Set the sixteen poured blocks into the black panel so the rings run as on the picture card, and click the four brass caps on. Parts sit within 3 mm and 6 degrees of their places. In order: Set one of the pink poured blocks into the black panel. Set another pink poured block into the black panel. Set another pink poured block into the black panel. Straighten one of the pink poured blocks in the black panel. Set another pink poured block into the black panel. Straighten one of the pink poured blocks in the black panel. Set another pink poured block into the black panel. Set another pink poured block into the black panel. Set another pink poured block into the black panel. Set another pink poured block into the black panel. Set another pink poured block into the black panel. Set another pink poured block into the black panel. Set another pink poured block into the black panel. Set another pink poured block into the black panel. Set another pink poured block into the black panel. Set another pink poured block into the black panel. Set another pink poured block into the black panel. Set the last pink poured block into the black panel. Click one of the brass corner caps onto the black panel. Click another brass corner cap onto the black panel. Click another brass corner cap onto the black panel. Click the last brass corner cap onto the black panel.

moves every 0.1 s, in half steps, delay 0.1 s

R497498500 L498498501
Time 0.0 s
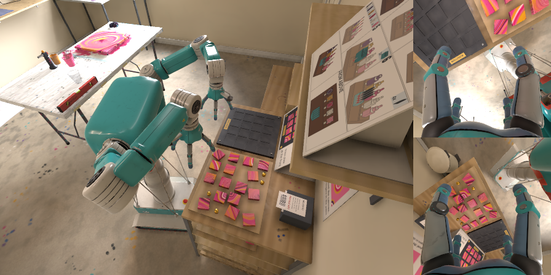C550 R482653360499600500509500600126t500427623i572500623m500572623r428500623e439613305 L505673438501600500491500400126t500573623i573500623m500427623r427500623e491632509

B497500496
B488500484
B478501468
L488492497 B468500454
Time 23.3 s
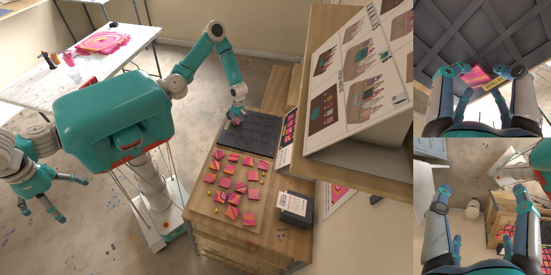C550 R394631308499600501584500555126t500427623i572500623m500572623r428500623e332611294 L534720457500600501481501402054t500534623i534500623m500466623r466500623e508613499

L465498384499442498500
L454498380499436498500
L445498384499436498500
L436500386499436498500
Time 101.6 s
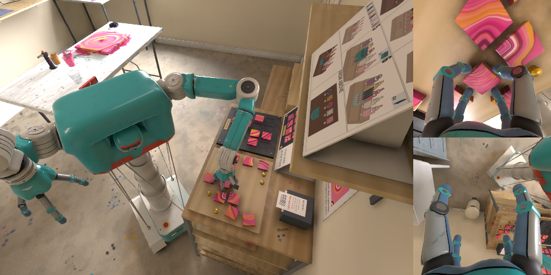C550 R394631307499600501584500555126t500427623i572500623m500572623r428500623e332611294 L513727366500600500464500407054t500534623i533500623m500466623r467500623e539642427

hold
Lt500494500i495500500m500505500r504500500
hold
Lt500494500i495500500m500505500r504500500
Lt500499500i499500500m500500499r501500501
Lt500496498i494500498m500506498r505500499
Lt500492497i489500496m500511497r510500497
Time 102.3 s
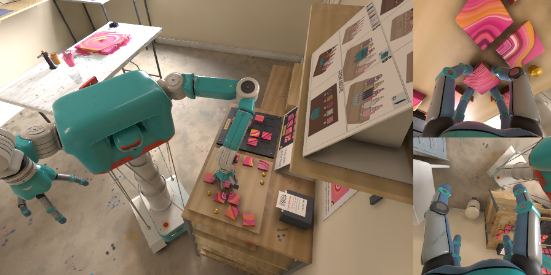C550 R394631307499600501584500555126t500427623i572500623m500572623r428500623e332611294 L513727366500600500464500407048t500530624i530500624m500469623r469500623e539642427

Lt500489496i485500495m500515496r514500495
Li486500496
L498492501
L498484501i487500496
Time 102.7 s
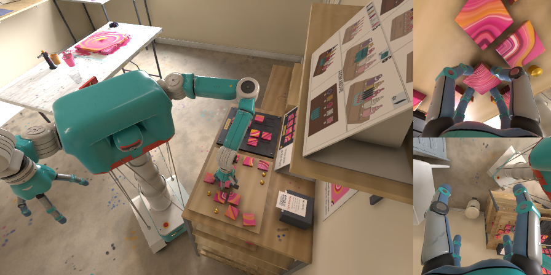C550 R394631307499600501584500555126t500427623i572500623m500572623r428500623e332611294 L513727366500600500464500407045t500529623i529500623m500470623r470500623e539642427

L501472504500498500500
L503462510500494500500
L509462526500486500500
L519472550499472498500
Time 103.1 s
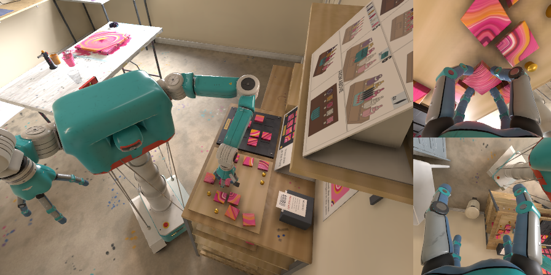C550 R394631307499600501584500555126t500427623i572500623m500572623r428500623e332611294 L513722367500600500466500406045t500529623i529500623m500470623r470500623e539639429

L530484578500456497500
L539494600500446497500
L542496611500440497500
L544496614500438497500e482468610
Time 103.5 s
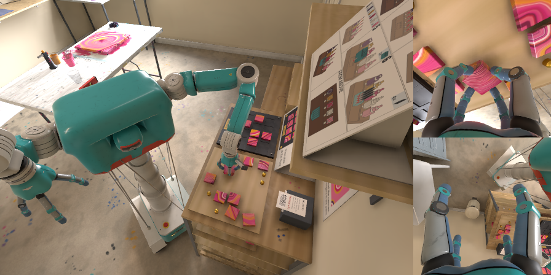C550 R394631307499600501584500555126t500427623i572500623m500572623r428500623e332611294 L521719386502600500501500400045t500529623i529500623m500470623r470500623e539633452

L543498612500438497500e473466602
L543498612500438497500
L544498614500436497500
L544496614499436496500
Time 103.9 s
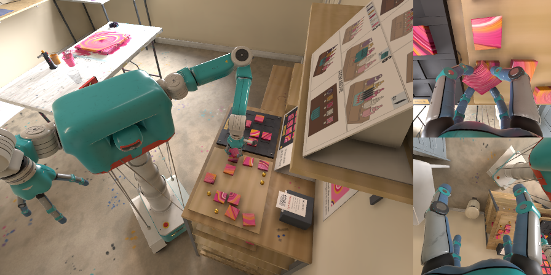C550 R394631307499600501584500555126t500427623i572500623m500572623r428500623e332611294 L531719411503600501548500412045t500529623i529500623m500470623r470500623e531625474

L544498614499438496500
L543502612499440496500
L540506602499444496500
L533510585499452496500
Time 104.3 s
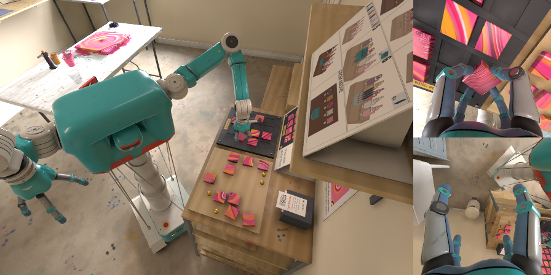C550 R394631308499600501584500555126t500427623i572500623m500572623r428500623e332611294 L541719435505600502583497444045t500529623i529500623m500470623r470500623e520618488

L523512562499466498500
L513514535499482498500
L506512515502492499500
L501508504
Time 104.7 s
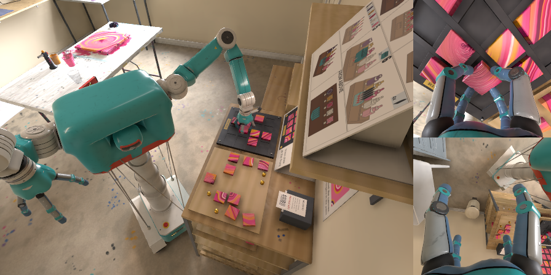C550 R394631308499600501584500555126t500427623i572500623m500572623r428500623e332611294 L545723446506600502593495464045t500529623i529500623m500470623r470500623e519617490

L498504501500500500500
hold
L500498500
hold
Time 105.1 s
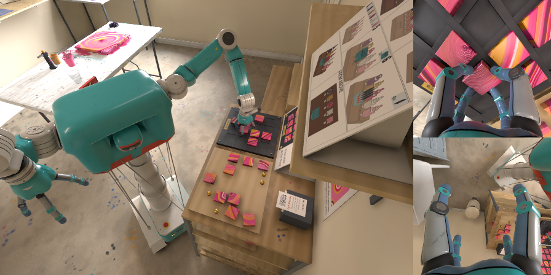C550 R394631308499600501584500555126t500427623i572500623m500572623r428500623e332611294 L545724447506600503593496464045t500529623i529500623m500470623r470500623e519618490

hold
hold
L500502500
L500506500
L501506502
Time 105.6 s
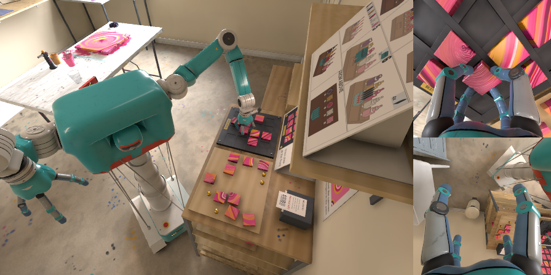C550 R394631308499600501584500555126t500427623i572500623m500572623r428500623e332611294 L546725446506600503593496464045t500529623i529500623m500470623r470500623e520618489

L500506503
L496504501498500501500
L494502499
L500502500498500507500
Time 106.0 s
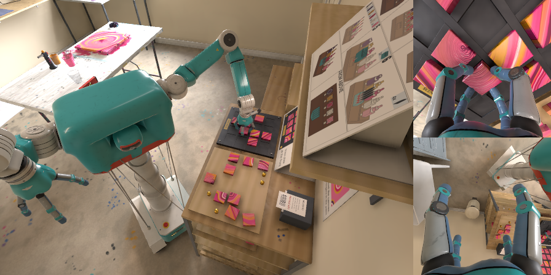C550 R394631308499600501584500555126t500427623i572500623m500572623r428500623e332611294 L545726446505600502593496464045t500529623i529500623m500470623r470500623e520619489

L503504500495500511500
L503502500
hold
hold
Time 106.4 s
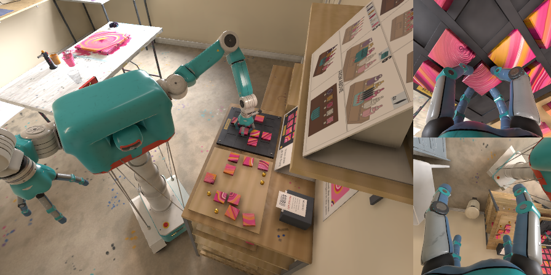C550 R394631308499600501584500555126t500427623i572500623m500572623r428500623e332611294 L546727446500600500593500464045t500529623i529500623m500470623r471500623e521619488

Lt500495499i493500498m500507498r507500498
Lt500499500i499500500m500501500r501500500
Lt500501500i501500500m500499500r499500500
Lt500503500i503500500m500497500r497500500
Lr497500500
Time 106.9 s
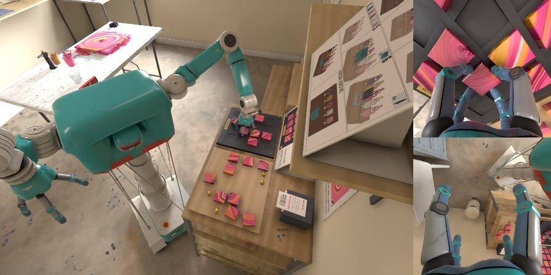C550 R394631308499600501584500555126t500427623i572500623m500572623r428500623e332611294 L546727446500600500593500464048t500530623i531500623m500468623r469500623e521619488

Lm500498500
Li502500500m500499500r499500500
Lt500502500r501500500
L498496501i502500500r501500500
L498494501i503500500
L500488500
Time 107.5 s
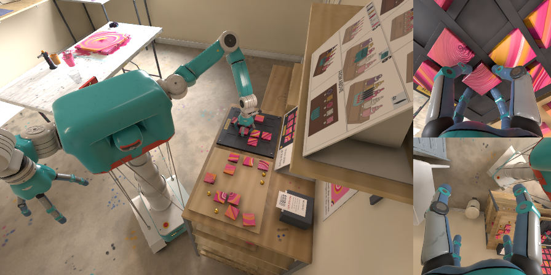C550 R394631308499600501584500555126t500427623i572500623m500572623r428500623e332611294 L545727446500600500593500464053t500533623i532500623m500467623r467500623e521619488

L500482500498500501500i501500500
L499478496498504501500r499500500
L498472491500510500500
L499472471500526500500
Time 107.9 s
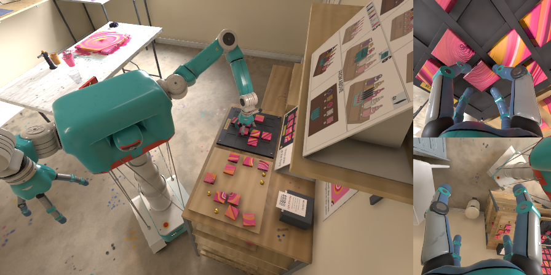C550 R394631308499600501584500555126t500427623i572500623m500572623r428500623e332611294 L545723446500600500593500462053t500533623i534500623m500466623r467500623e519617490

L499480438500550500500
L500490408501576502500
L500496386501598502500
L498498372500608500500
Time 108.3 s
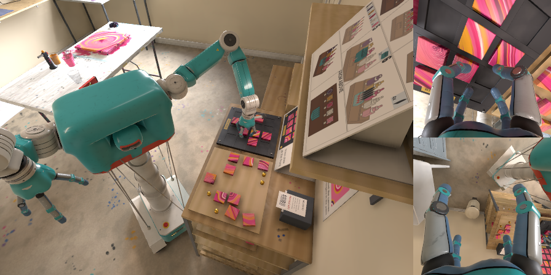C550 R394631308499600501584500555126t500427623i572500623m500572623r428500623e332611294 L545720433500600500573500432053t500533623i534500623m500466623r467500623e523620485

L497500371498610501500e554532411
L497504381498602501500e546530407
L499504397500588500500e534528418
L498508430500562500500e521522437
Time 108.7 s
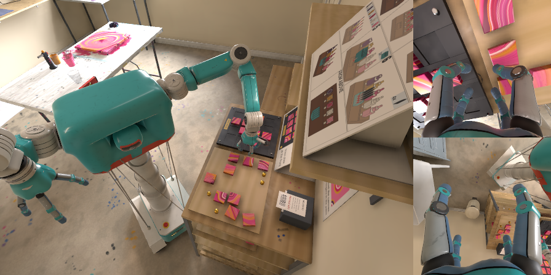C550 R394631307499600501584500555126t500427623i572500623m500572623r428500623e332611294 L545720405500600500501500400053t500533623i534500623m500466623r467500623e535628467

L499506461499534498500e511512465
L499504486499516498500
L499504498
hold
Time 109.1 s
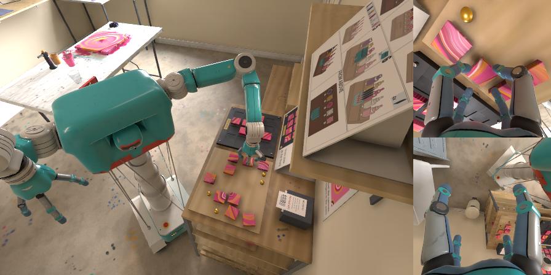C550 R394631308499600501584500555126t500427623i572500623m500572623r428500623e332611294 L544722395500600500468500405053t500533623i534500623m500466623r467500623e538632457

hold
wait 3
L500498500
hold
hold
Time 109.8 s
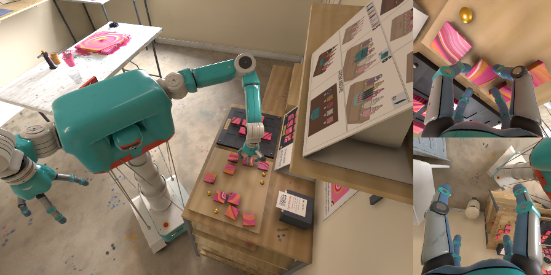C550 R394631307499600501584500555126t500427623i572500623m500572623r428500623e332611294 L545722395500600500469500405053t500533623i534500623m500466623r467500623e538632457

hold
L498502501
L498508501
L500514503
L500518503
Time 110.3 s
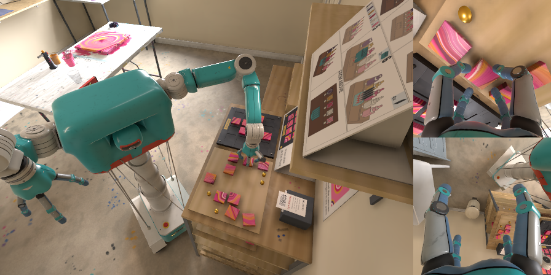C550 R394631307499600501584500555126t500427623i572500623m500572623r428500623e332611294 L544724395500600500469500405053t500533623i534500623m500466623r467500623e538633457

L498516501
L498510501
hold
hold
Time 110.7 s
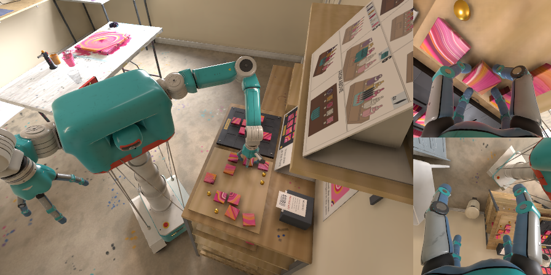C550 R394631307499600501584500555126t500427623i572500623m500572623r428500623e332611294 L544727395500600500469500405053t500533623i534500623m500466623r467500623e539634456

hold
Lt500495500i495500500m500505500r504500500
L500498500
Lt500495500i495500500m500505500r504500500
Lt500501500i498500500m500499500r501500500
Lt500496499i495500499m500506499r505500499
Lt500492497i490500496m500511496r510500497
Lt500489496i486500495m500515495r514500495
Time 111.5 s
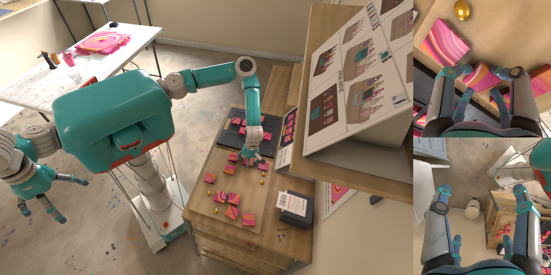C550 R394631307499600501584500555126t500427623i572500623m500572623r428500623e332611294 L544727395500600500469500405048t500530623i530500623m500469623r469500623e539634456

Lr513500496
L498492501t500491497
L498482501
L498470504
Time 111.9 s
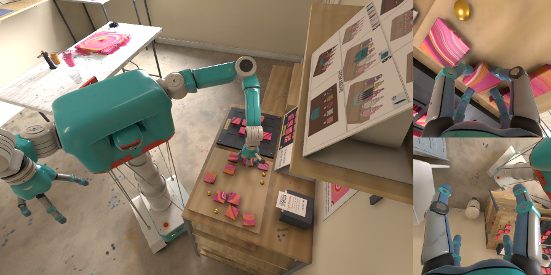C550 R394631307499600501584500555126t500427623i572500623m500572623r428500623e332611294 L544727395500600500469500405045t500529623i529500623m500470623r471500623e538633456

L497460510
L493462528500502500500
L487472554
L479484580502502499500
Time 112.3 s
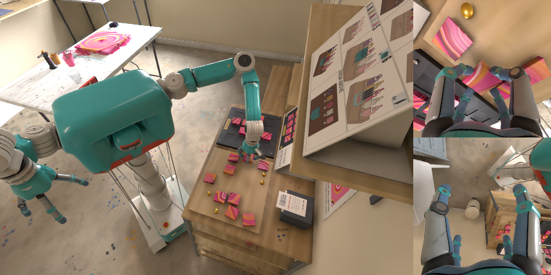C550 R394631307499600501584500555126t500427623i572500623m500572623r428500623e332611294 L543720399501600500468500405045t500529623i529500623m500470623r471500623e536629464

L473492602502502496500
L471496613502502496500
L471498616502502499500
L471500616502504499500
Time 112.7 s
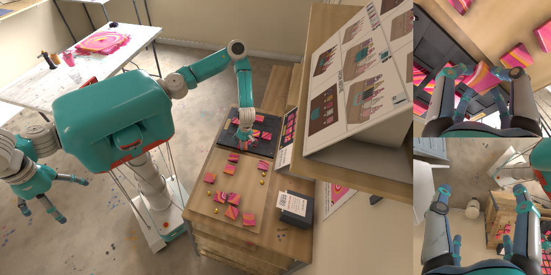C550 R394631308499600501584500555126t500427623i572500623m500572623r428500623e332611294 L538719422503600501467502406045t500529623i529500623m500470623r471500623e526621482

L471502613502504496500e435466570
L473506605
L477510587502502499500
L484512566
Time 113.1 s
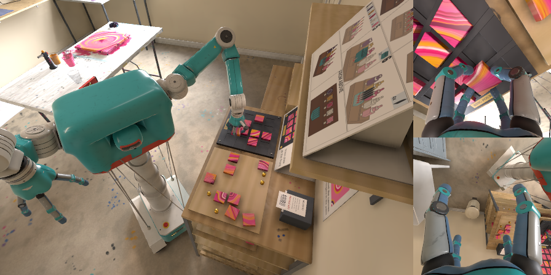C550 R394631308499600501584500555126t500427623i572500623m500572623r428500623e332611294 L533720443505600501465503406045t500529623i529500623m500470623r471500623e516616493

L491514539
L496512515502500499500
L499510506
hold
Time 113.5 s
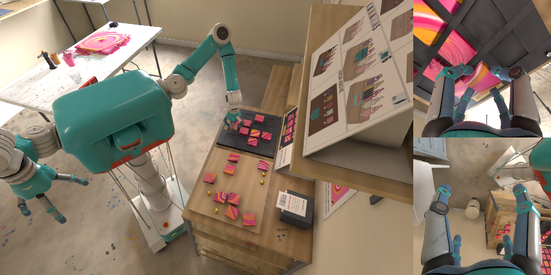C550 R394631308499600501584500555126t500427623i572500623m500572623r428500623e332611294 L531723452505600502464504407045t500529623i529500623m500470623r471500623e512614495

L500500500
hold
hold
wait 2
L499502498
